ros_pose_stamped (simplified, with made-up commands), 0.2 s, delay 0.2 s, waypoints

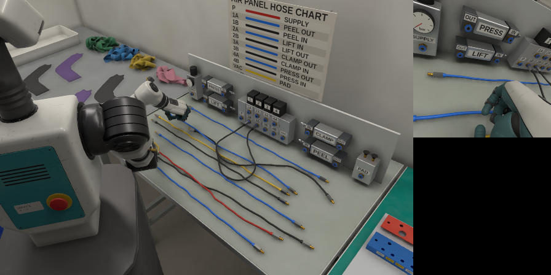R 581 -324 44, 22 0 -98, 3 -100 0, 7, tips 17 31 107, 18 63 108, 6 44 74, -10 40 66, -21 39 59. Base. Camera -573 -279 854, 77 -11 -63, -19 -98 -7
pose: {position: {x: 0.5808, y: -0.3245, z: 0.0440}, orientation: {x: -0.994, y: -0.017, z: -0.111, w: 0.000}}
gripper: {position: 0.0073}
thumb: {thumb_x: 0.0173, thumb_y: 0.0309, thumb_z: 0.1068}
index: {index_x: 0.0177, index_y: 0.0628, index_z: 0.1078}
middle: {middle_x: 0.0063, middle_y: 0.0436, middle_z: 0.0741}
ring: {ring_x: -0.0099, ring_y: 0.0404, ring_z: 0.0657}
little: {little_x: -0.0214, little_y: 0.0388, little_z: 0.0592}
base: {forward: 0.0000, left: 0.0000, turn_left: 0.000}

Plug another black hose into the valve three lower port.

pose: {position: {x: 0.6223, y: -0.2482, z: 0.0324}, orientation: {x: -0.980, y: -0.165, z: -0.107, w: 0.016}}
gripper: {position: 0.0085}
thumb: {thumb_x: 0.0173, thumb_y: 0.0308, thumb_z: 0.1068}
index: {index_x: 0.0178, index_y: 0.0629, index_z: 0.1083}
middle: {middle_x: 0.0064, middle_y: 0.0438, middle_z: 0.0746}
ring: {ring_x: -0.0100, ring_y: 0.0406, ring_z: 0.0649}
little: {little_x: -0.0211, little_y: 0.0388, little_z: 0.0592}
base: {forward: 0.0000, left: -0.0001, turn_left: 0.000}
